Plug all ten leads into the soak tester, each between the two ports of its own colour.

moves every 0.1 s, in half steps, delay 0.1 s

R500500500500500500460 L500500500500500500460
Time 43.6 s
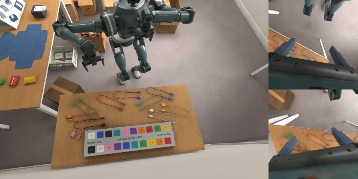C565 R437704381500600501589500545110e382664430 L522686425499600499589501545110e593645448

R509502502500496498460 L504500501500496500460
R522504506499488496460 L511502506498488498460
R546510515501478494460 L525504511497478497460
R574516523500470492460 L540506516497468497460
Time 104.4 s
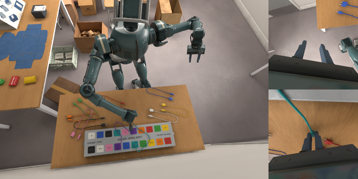C565 R499756308499596528406509466011e434685326 L620700396525593471407531520042e626682476

R487458486469498488500
R482462483466498487500
R479466480466500485500
R478470474464500485500
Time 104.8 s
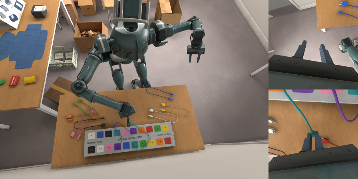C565 R496747306507600507408509463011e423680329 L619700396525593471407531520042e626682476

R474472473465498487500
R471476471465498487500
R471480471465500487500
R471484469465500487500
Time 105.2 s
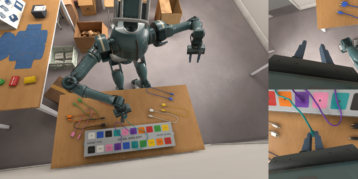C565 R491740300518596480409508460011e410678335 L620700396525593471407531520042e626682476

R471484469465500487500
R469486470463500488500
R469486468463500490500
R468488466465500489500
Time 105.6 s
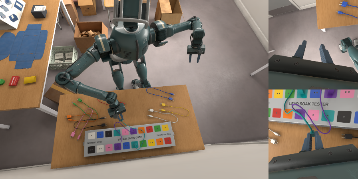C565 R484737294526585455410506458011e399679342 L619700396525593471407531520042e626682476

R470492466465500487500
R472504467463500488500
R475512469465500489500
R485514479476498493500
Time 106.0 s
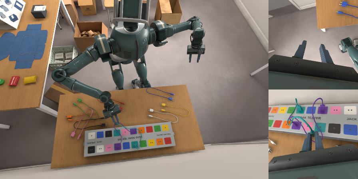C565 R478736286533568434410503457011e391683350 L619699396525593471407531520042e626682476

R494512489485498497500
R503512495489500496500e497520505
R501512496491500496500e498540511
R497512495e495544515
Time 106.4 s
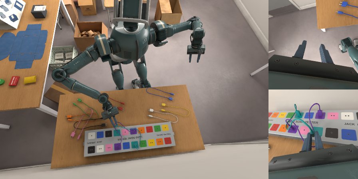C565 R476738283537557427410500456011e390686352 L620700396525593471407531520042e626682476

R495512495498502500500e497538513
R498510498e501524506
hold
hold
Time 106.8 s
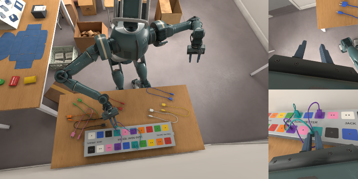C565 R476741283537554425410500456011e389694355 L619700396525593471407531520042e626682476

hold
R497496486509498504500
R496492474516496507500
R503496469513496505500
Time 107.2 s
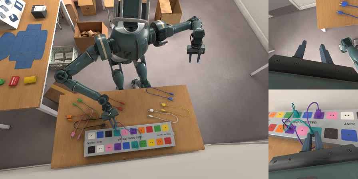C565 R475741281536557426410500456011e390694354 L619700396525593471407531520042e626682476

R508502470
R508506478500500500500
R507508486
R507510492
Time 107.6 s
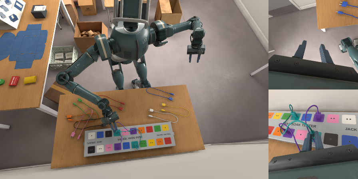C565 R477741275536561430411500454011e393694351 L619700396525593471407531520042e626682476

R505506495
R502506498
R500508500
R500512500
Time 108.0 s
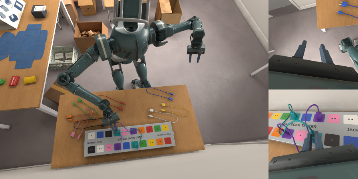C565 R477743274536561430411500454011e394695350 L619700396525593471407531520042e626682476

R500514500
R500516500
R500516500
R500514502
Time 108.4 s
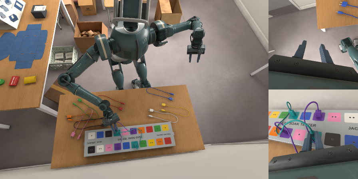C565 R477745274536561429411500454011e394696350 L619699396525593471407531520042e626682476

hold
hold
hold
R500518500
R500528500
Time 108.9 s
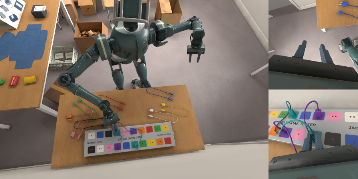C565 R477746274536560429411500454011e394697350 L619700396525593471407531520042e626682476

R500532500
R500534500
R500528500
hold
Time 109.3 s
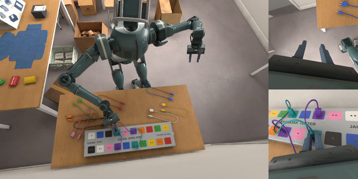C565 R477748274537559428411500454011e394698350 L619699396525592471407531520042e626682476

hold
R500526500
R500516500
R500504500
R500498500
R500494500
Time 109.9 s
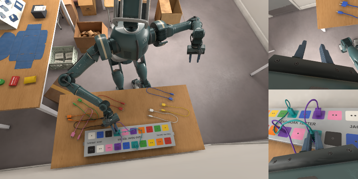C565 R477748274537560429411500454011e394698350 L620700396525593471407531520042e626682476

hold
hold
R500494502500500500514
hold
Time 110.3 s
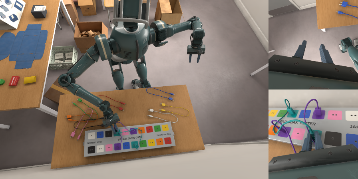C565 R477748274536562430411500454011e395697350 L620699396525593472407531520042e626682476

R500494502
hold
hold
R498500502
R495496507
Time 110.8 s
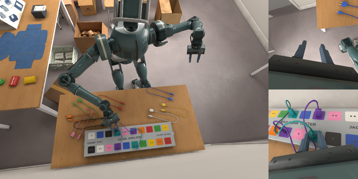C565 R477747274536561430411500454025e394697350 L619699396525593471407531520042e626682476

R493490514
R491486516
R493486516
R493486516
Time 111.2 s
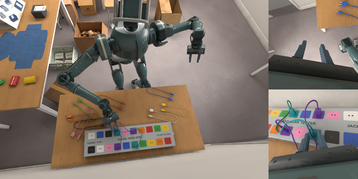C565 R476745276536562430411500454025e392696351 L619699396525593471407531520042e626682476

R491486516
R491486516498498502507
R491486514498494509500
R493486516495486515500
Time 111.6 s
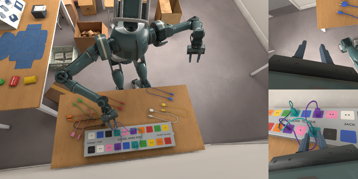C565 R474742280536562430411500454025e390693354 L619700396525593471407531520042e626682476

R491486516495480524500
R491486516494476528500
R493486516494474528500
R493486516496474528500
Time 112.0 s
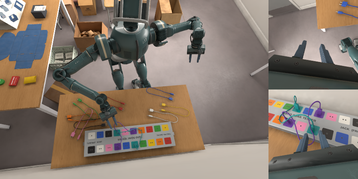C565 R472738283535564432420484443032e388690356 L619700396525593471407531520042e626682476

R493486516496474528500
R494486518493474526500
R494488518493474526500
R494488518493474526500
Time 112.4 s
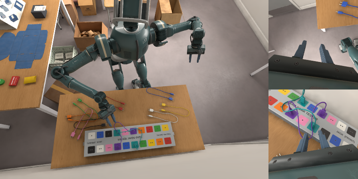C565 R471735287535568436438466430032e386687357 L620700396525593471407531520042e626682476

R496486517495472526500
R496486519495472526500
R498486519493472526500
R500488518495472526500
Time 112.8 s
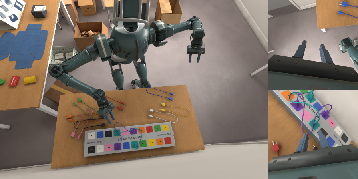C565 R470732291534572440461453421032e385685359 L619700396525593471407531520042e626682476

R502490520495470524500
R504492520495470524500
R507494521495472524500
R509496521494470522500
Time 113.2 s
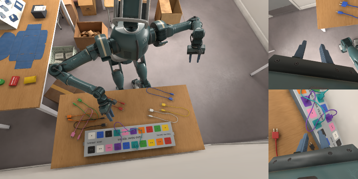C565 R470730295533576444489445417032e384684359 L619700396525593471407531520042e626682476

R509498521494470522500
R509500523494470522500
R509502523494470522500e505492493
R509502521496470521500
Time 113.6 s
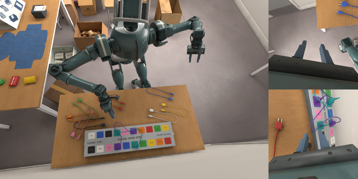C565 R472729300533579448517441421032e385684358 L619700396525593471407531520042e626682476

R509502521496468521500
R506502517497474515500
R502500508497488507500
R500500502
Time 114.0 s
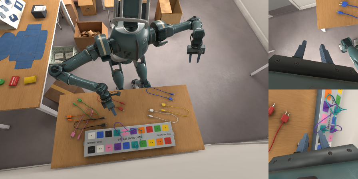C565 R474730305532582453542443429032e386683357 L620700396525593471407531520042e626681476

hold
hold
R504502509500488508500
R506504519498474517500
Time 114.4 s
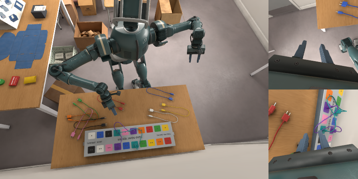C565 R474730305532582453543443430032e386683357 L619700396525593471407531520042e626681476

R509502521494468520500
R509502521494468520500
R509504523496466519500
R507504521498466519500
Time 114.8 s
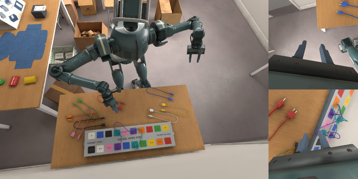C565 R475730309531585457564448444032e387683355 L619700396525593471407531520042e626681476

R509504521496466517500
R509504521495468515500
R509504521495468515500
R509504523498466517500
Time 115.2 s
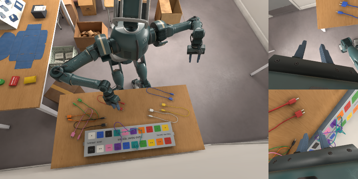C565 R477731314530587462583456464032e388683354 L619700396525593471407531520042e626681476

R507506523498464517500
R507506521497466515500
R509506521497466515500
R509506521497466515500
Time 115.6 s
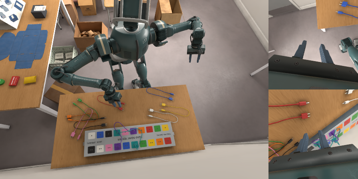C565 R478732319529590467593466489032e389683352 L619700396525593471407531520042e626681476

R509506521497466513500
R507508521497464513500
R506510519497464513500e505496493
R508510519496466511500e507496492
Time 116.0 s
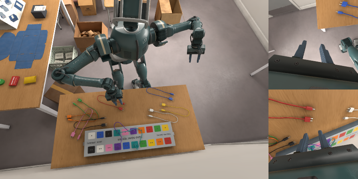C565 R480733323527592471596475512032e391684350 L619700396525593471407531520042e626681476

R508510519496464511500e509500492
R506514519499464513500e508500490
R506514517498464511500
R507514515496464509500
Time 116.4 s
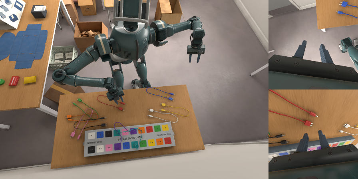C565 R482736327526594477590485542032e393683349 L619700396525593471407531520042e626681476

R507516515498464511500
R505518515498464511500
R504520511498464509500
R504520509497464507500
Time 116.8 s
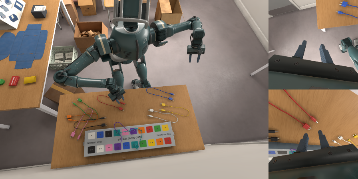C565 R483740331525595482576492565032e395684347 L620700396525593471407531520042e626682476

R504522507498464509500
R502522508498464509500
R501520504497462507500
R500518502499464506500
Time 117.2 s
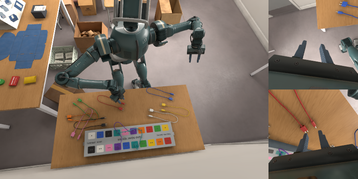C565 R484744333523596487555498583032e396686345 L620700396525593471407531520042e626682476

R500512502499470504500
R500506500498478502500
R500504500
R500502500
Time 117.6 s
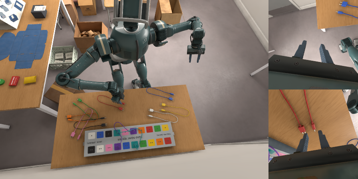C565 R484747333523597491535500594032e397686345 L620700396525593471407531520042e626682476

R500500500500500500500
hold
R500500500
R502508500497500495500
R504518499495500487500
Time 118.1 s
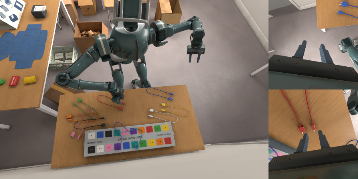C565 R484747333523597491534500594032e397686345 L620700396525593471407531520042e626682476

R504528499491502477500
R506536499490502472500
R504538499489502468500
R503536497487502470500
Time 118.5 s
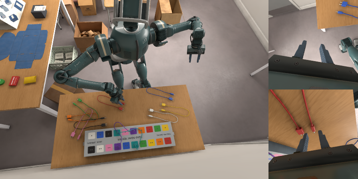C565 R485754333540590485535500594032e392688351 L619700396525593471407531520042e626682476

R502530500491500475500
R500524500494500481500
R500516500
R500510500
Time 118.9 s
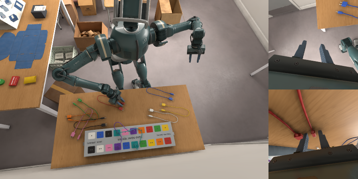C565 R486760333554582480536500593032e386690357 L620700396525593471407531520042e626682476

R500506500500500500500
hold
R500506500500500500468
hold
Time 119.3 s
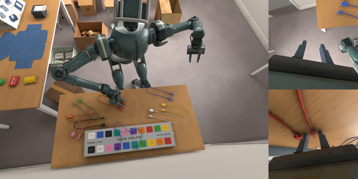C565 R485760333555581479535500594032e386690358 L619700396525593471407531520042e626682476

hold
hold
hold
hold
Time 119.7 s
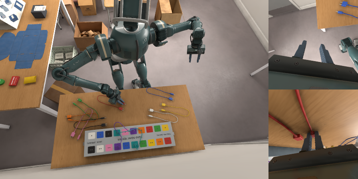C565 R486760333556580480535499594011e386690358 L619700396525593471407531520042e626682476

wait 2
R499500496
R499490496
R499476496502508502500
R497464497508516498500
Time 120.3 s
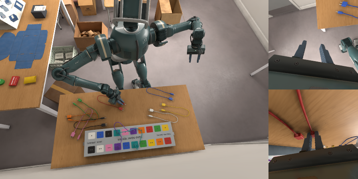C565 R485759333555581479536500593011e386689358 L619700396525593471407531520042e626682476

R492458493511524494500
R488460490513530493500
R483464485515534493500
R480468482517534492500
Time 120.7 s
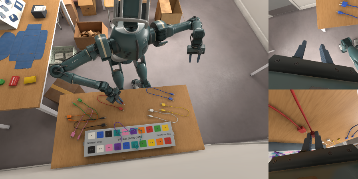C565 R483750331553581475553490584011e384687360 L619699396525593471407531520042e626682476

R477472480516532490500
R473476479514532491500
R472478475514534491500
R472480475514534491500
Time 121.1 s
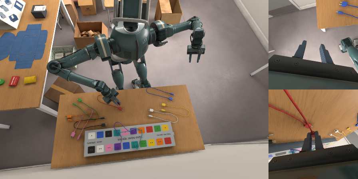C565 R478744326552580472571477566011e381683365 L619699396525593471407531520042e626682476

R472482475514532489500
R470484476514532489500
R470486474514534489500
R470486474514534489500
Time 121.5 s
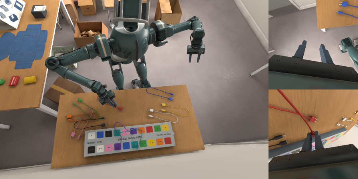C565 R472740321551580468583465543011e378680370 L619699396525593471407531520042e626682476

R472488473514532489500
R473486471514532487500
R479486468514532487500
R487486466514534487500
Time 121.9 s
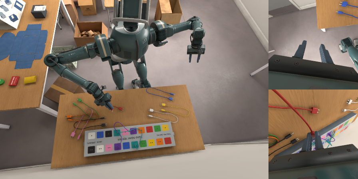C565 R466738316549579464587455520011e377679373 L619700396525593471407531520042e626682476

R500486463514534487500
R513486465513532485500
R522488469513532485500
R529492473511532485500
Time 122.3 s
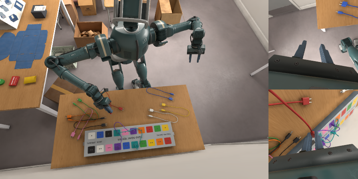C565 R467735307548578460582444490011e378680370 L619700396525593471407531520042e626682476

R536494478511532485500
R539494481513532485500
R539494483513532483500e524508460
R538496486511532483500
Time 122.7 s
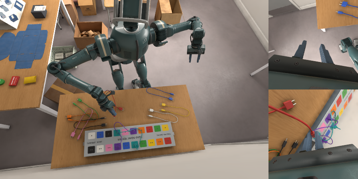C565 R473733303546577456573439468011e382683362 L619700396525593471407531520042e626682476

R539498490511532483500
R541500491512532481500
R541498489512532481500
R541498491512532481500
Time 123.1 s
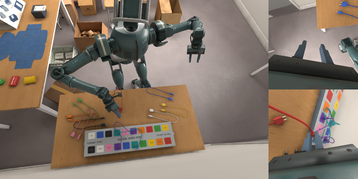C565 R483733300545575452551434445011e388685354 L619700396525593471407531520042e626682476

R541500493512532481500
R541500491512532481500
R541500491512532481500
R541498493510530479500
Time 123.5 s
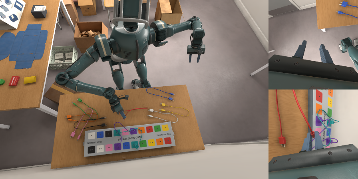C565 R492733298543574448527435429011e395689347 L619699396525593471407531520042e626682476

R541498493510530479500
R541500493510530479500e539514473
R541500493510530479500
R541498493510530479500
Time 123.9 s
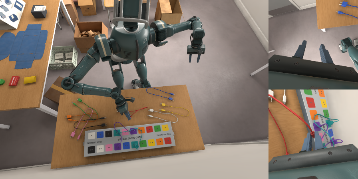C565 R501733296542572444500438421011e403693341 L619699396525593471407531520042e626681476

R541500493512530479500
R541500493511530477500
R540500494509530477500
R540500494508530478500
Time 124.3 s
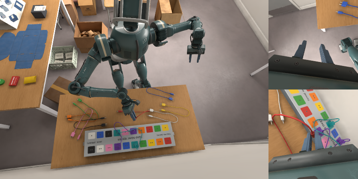C565 R510733295540570441472448419011e413698336 L619700396525593471407531520042e626681476

R541500493509528477500
R541500493509528477500
R541498493509528476500
R541500493509528476500
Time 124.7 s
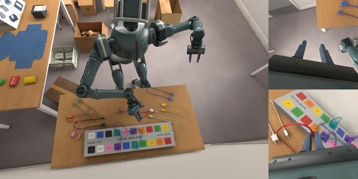C565 R519733293538568437447460425011e423703333 L619700396525593471407531520042e626681476

R541500493509528476500
R541502493509528476500
R539506492507528476500
R537510492507528476500
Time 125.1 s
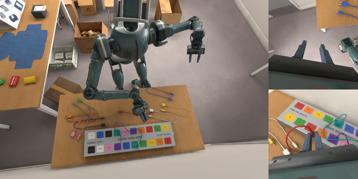C565 R527733292537566435429475434011e433709332 L619700396525593471407531520042e626681476

R535518490509526476500e538522504
R530522489507524474500
R519526492506520478500
R509526494505516485500
